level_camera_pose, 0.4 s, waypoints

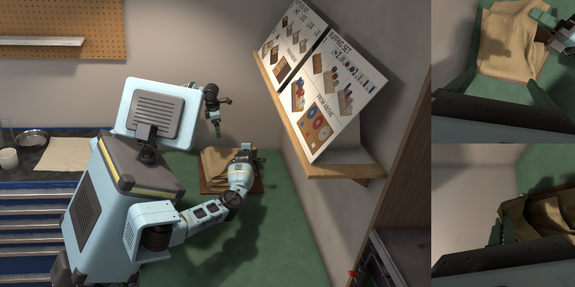R 220 1087 1578, 24 31 92, 10 94 -34, 4. L 49 994 1605, 18 98 4, 15 2 -99, 108. Base. Camera 1241, 2 56 83, 100 -4 0
R555772644524531592510594466004 L512749651518598504515502401108 B500500500

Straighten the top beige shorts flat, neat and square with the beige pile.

R555770646525528593514594468000
